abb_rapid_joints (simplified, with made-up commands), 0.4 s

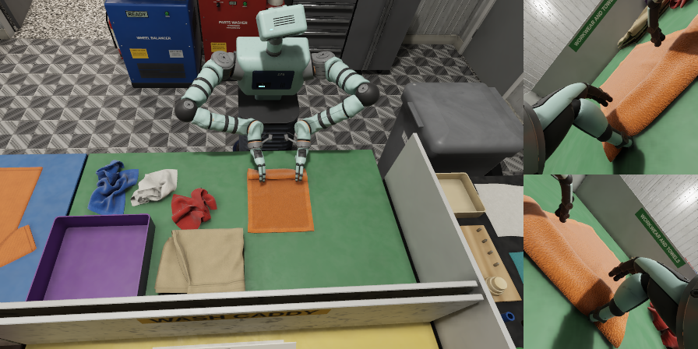R joints 93 51 -95 124 46 -93 134, 524 -67 827, 31 4 -95, 94 12 31, 69, tips 12 -1 105, 18 80 106, 3 81 105. L joints 112 50 -119 126 42 -82 149, 523 96 825, 31 -4 -95, -94 11 -31, 70, tips 13 2 105, 18 -81 106, 4 -81 105. Torso joints 162. Base. Camera 1321 -165 1953, -58 7 -81, 6 100 5
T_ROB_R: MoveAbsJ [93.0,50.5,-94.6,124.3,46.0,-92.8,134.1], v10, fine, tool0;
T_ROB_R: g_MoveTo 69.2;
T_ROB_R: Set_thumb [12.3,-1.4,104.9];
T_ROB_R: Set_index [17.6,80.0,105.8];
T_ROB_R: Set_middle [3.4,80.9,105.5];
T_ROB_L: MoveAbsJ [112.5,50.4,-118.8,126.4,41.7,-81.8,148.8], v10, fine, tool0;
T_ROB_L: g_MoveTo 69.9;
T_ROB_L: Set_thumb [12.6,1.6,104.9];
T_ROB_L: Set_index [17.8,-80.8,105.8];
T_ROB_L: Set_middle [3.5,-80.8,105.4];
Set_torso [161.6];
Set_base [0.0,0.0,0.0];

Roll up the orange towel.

T_ROB_R: MoveAbsJ [91.4,50.0,-95.1,124.2,41.4,-94.7,136.1], v20, fine, tool0;
T_ROB_R: g_MoveTo 57.0;
T_ROB_R: Set_thumb [12.9,5.7,104.9];
T_ROB_R: Set_index [17.6,73.9,105.8];
T_ROB_R: Set_middle [3.4,72.7,105.5];
T_ROB_L: MoveAbsJ [109.1,50.7,-117.0,126.4,38.7,-85.9,150.0], v40, fine, tool0;
T_ROB_L: g_MoveTo 56.9;
T_ROB_L: Set_thumb [12.8,-5.7,104.9];
T_ROB_L: Set_index [17.8,-73.6,105.8];
T_ROB_L: Set_middle [3.6,-72.7,105.4];
Set_torso [160.7];
Set_base [-0.1,-0.2,0.0];
